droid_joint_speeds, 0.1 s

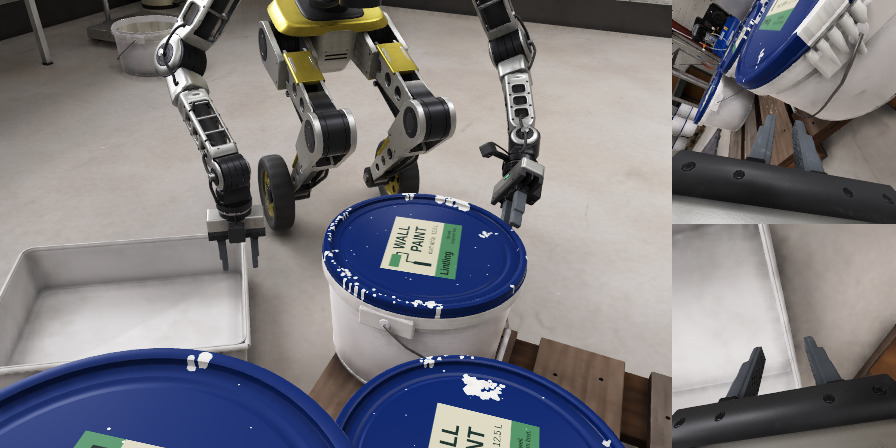R joints -5 38 -22 80 37 -64 22, 296 -356 181, 0 0 -100, 18 98 1, 49. L joints 14 26 -40 72 -69 11 -150, 527 115 315, 73 -57 -37, -52 -11 -84, 22. Torso joints 17. Camera 1277 -509 902, -79 29 -54, 34 94 1

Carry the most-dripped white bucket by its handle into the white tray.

[0.02, -0.03, -0.01, -0.06, -0.01, 0.03, -0.02, 0.55, 0.05, 0.03, -0.05, -0.03, 0.12, 0.04, 0.29, 0.80, 0.000]
